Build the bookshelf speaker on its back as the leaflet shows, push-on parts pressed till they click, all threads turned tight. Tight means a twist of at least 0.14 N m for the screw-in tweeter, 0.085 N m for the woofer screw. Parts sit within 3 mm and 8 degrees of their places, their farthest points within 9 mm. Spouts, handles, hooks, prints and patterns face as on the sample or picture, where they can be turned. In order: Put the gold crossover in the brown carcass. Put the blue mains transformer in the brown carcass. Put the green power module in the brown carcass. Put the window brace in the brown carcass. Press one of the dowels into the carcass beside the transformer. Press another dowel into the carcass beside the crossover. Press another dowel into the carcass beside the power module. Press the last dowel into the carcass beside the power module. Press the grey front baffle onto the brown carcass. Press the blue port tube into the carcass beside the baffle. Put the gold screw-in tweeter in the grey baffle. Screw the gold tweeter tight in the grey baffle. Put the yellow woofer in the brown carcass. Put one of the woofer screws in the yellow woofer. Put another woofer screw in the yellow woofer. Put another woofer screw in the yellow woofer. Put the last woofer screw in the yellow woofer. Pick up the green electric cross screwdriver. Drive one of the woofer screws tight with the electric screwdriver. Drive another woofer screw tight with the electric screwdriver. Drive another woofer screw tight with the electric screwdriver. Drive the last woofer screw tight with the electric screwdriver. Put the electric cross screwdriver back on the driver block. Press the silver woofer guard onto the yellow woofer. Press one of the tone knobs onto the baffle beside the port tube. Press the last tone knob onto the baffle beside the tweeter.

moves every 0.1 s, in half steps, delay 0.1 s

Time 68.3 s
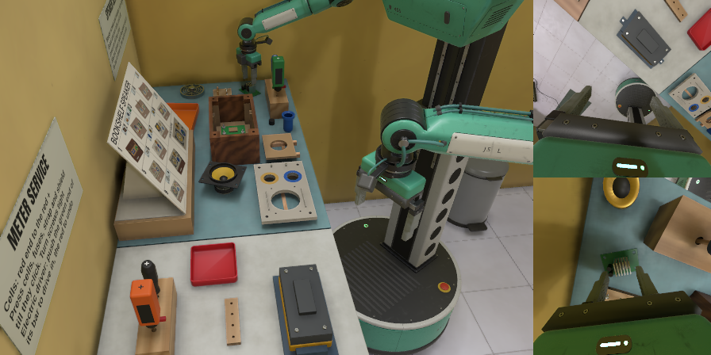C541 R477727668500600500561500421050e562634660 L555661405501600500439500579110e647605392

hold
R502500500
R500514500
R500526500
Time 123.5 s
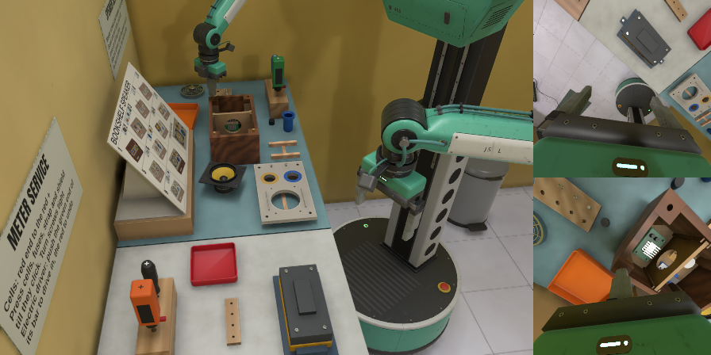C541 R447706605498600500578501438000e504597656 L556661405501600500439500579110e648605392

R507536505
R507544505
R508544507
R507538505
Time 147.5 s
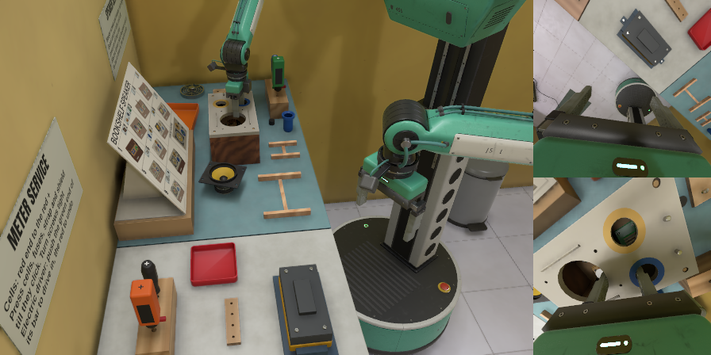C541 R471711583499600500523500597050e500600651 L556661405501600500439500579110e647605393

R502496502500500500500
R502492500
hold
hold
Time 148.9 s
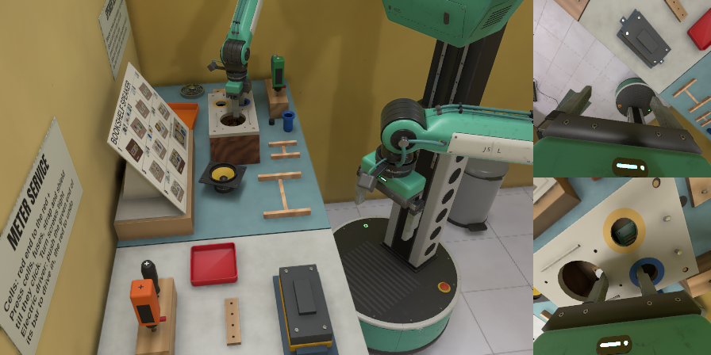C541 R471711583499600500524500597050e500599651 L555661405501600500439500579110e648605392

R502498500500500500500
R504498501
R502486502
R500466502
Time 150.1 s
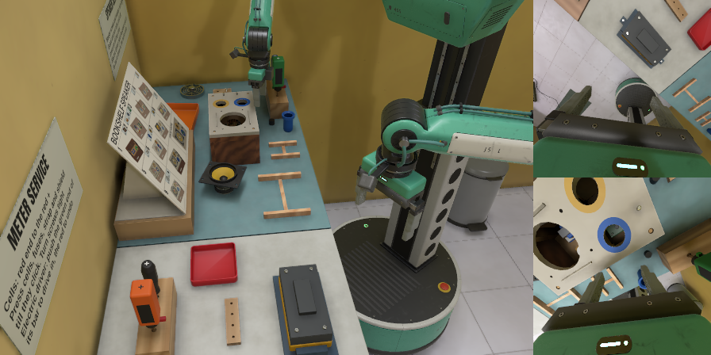C541 R493704591499600500525500597068e503587659 L555661405501600500439500579110e648605392

R593538533
R569552524500502500500
R542554513
R520548506
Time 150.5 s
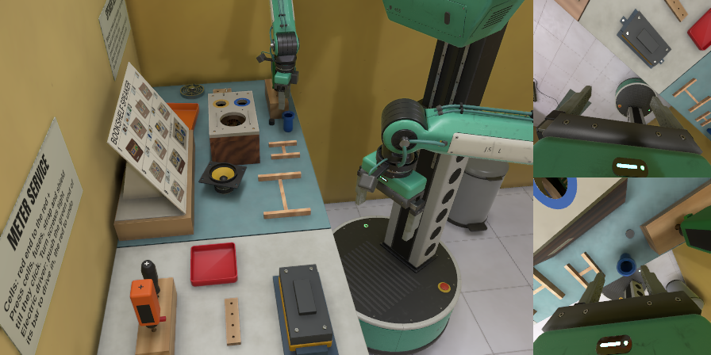C541 R512713598499600500527500596068e506590660 L556661405501600500439500579110e647605392

R507530503
R502512502
hold
hold
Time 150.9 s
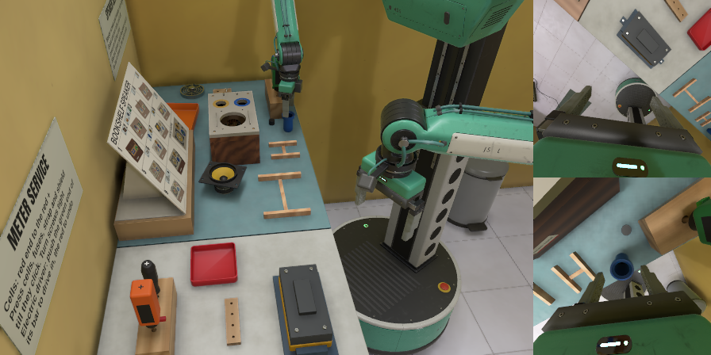C541 R514720599499600500527500596068e507596659 L555661405501600500439500579110e647605392

hold
R502506500
R502514500500502500500
R502514500
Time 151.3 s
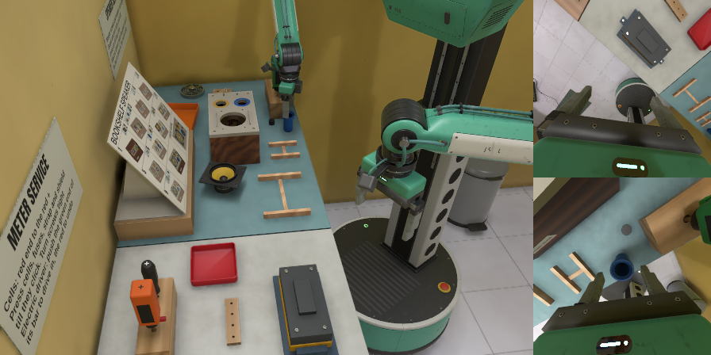C541 R515721598499600500527500596068e507596659 L555661405501600500439500579110e647605392

R502510500
R502512502
R502514502
R502508500
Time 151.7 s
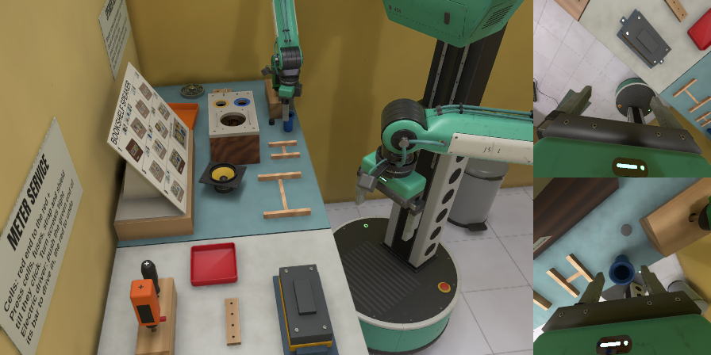C541 R515724599499600500528500596068e508599659 L555661405501600500439500579110e647605392

R502502500
hold
R502498502500500500460
R502498502500500500460
R502498500500500500460
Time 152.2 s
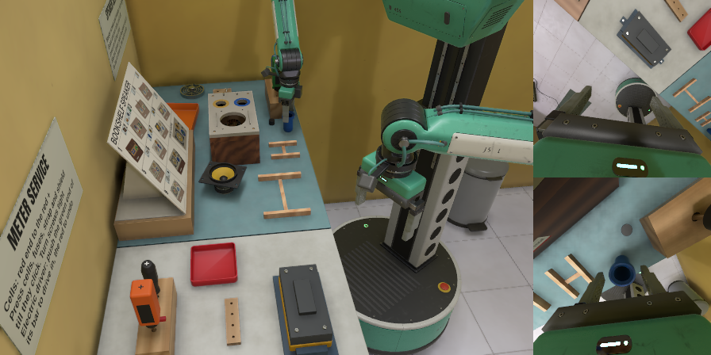C541 R515725599499600500528500596057e508600658 L555661405501600500439500579110e647605392

R502498500500500500490
R502490500500500500490
R502474502500500500490
R498448500
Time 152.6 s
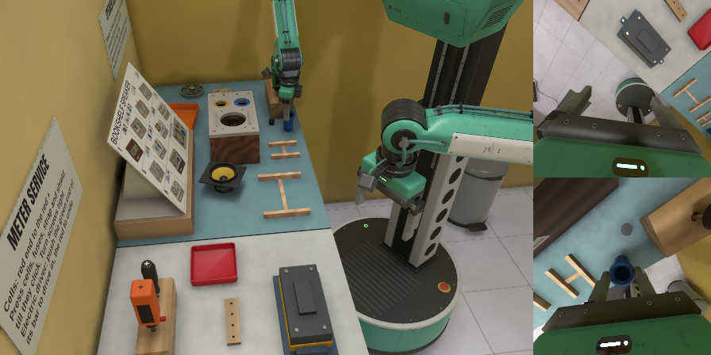C541 R515725598499600500528500596046e508599658 L555661405501600500439500579110e647605392

R494422499500502500500
R481408498500504500500
R460406497500506500500
R439412493500506500500
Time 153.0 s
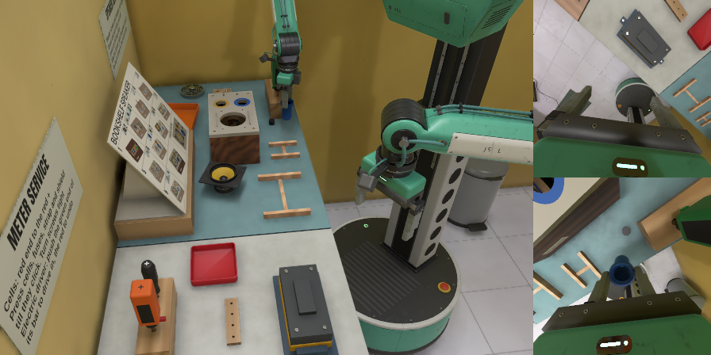C541 R512709598499600500529500596046e506587661 L555661405501600500439500579110e647605392

R425422492500506500500
R416432490500506500500
R410440489500506500500
R412450491500506500500
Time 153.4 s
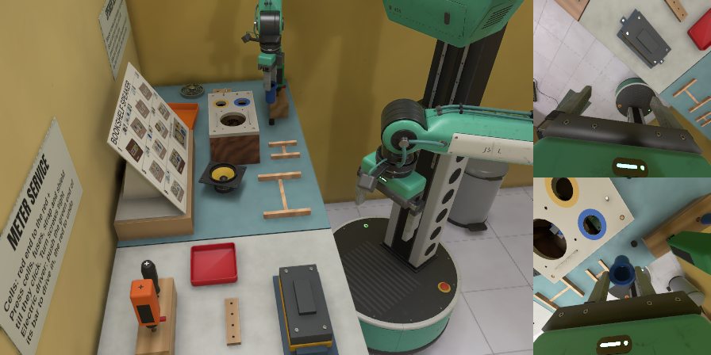C541 R496692596499600500534500594046e505572662 L555661405501600500439500579110e647605392

R416460492500506500500
R431482493500506500500
R452510494
R473528498500502502500
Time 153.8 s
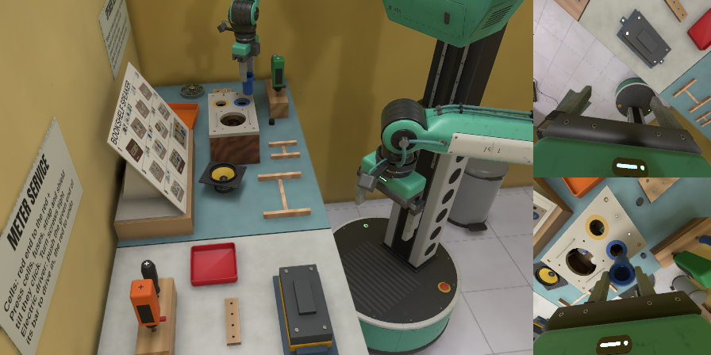C541 R478684594500600500538500592046e504571662 L555661405501600500439500579110e647605392

R490534500500502502500
R500526500
hold
R504500501
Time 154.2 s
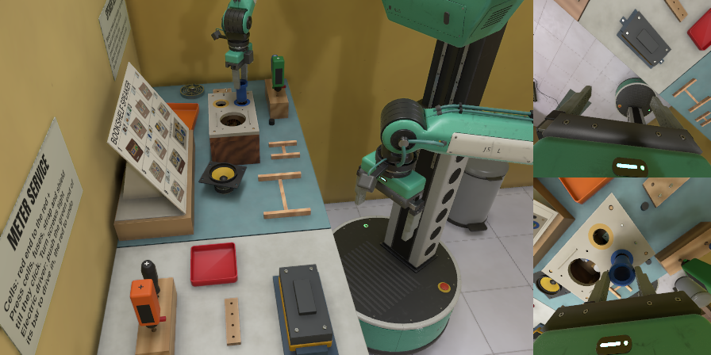C541 R473690594500600500540500592046e503578660 L555661405501600500439500579110e648605392

hold
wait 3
R504498499
hold
hold
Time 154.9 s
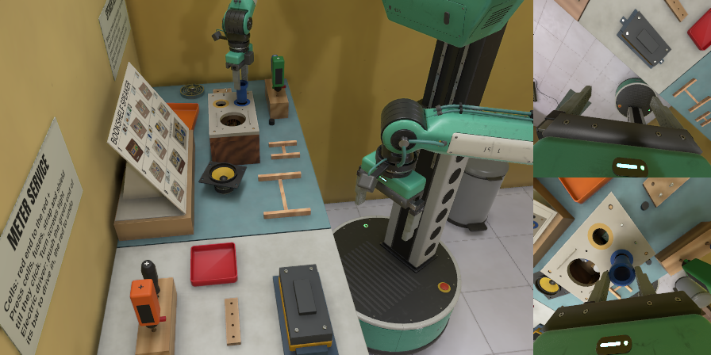C541 R474690593499600500539500592046e503578660 L555661405501600500439500579110e648605392

hold
R502504500
R502508502
R502510502
R502512502498500500500
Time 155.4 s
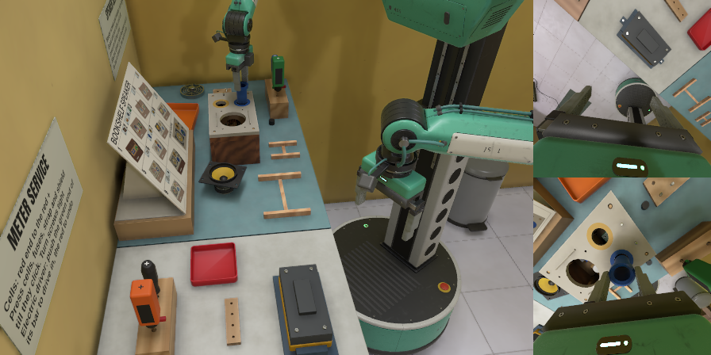C541 R474692594499600501540500592046e503579660 L555661405501600500439500579110e648605392

R502512502
R502510502
hold
hold
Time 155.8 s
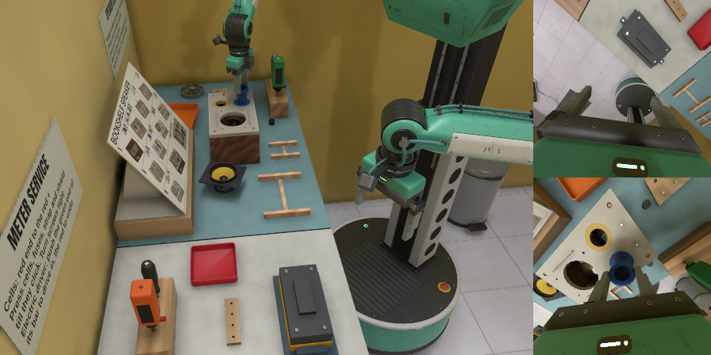C541 R474695594499600500539501592046e503581660 L555661405501600500439500579110e648605392

hold
R502516500
R502532500
R502540500
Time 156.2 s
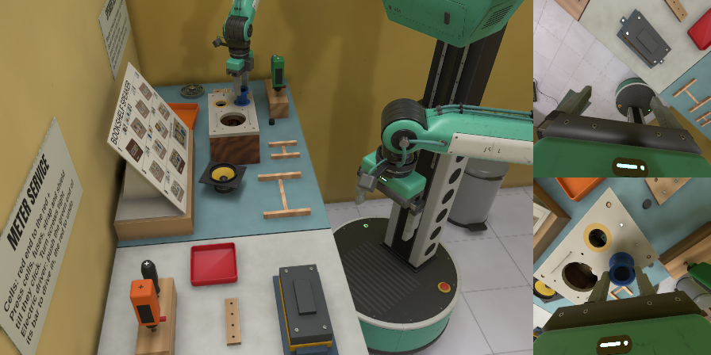C541 R474698594500600500539501592046e503582659 L555661405501600500439500579110e648605392

R502540500
R504536499
R504530501
R503524503
